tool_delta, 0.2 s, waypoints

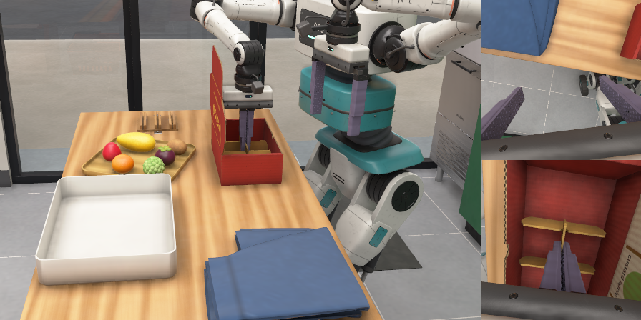R 30 641 1501, 0 100 1, -99 0 -14, 2. L 210 442 1198, 0 100 0, -44 0 90, 128. Base. Camera 691, 1 41 91, 100 -3 0

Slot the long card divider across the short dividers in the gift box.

R499500511500501500498 L500500500 B500500500
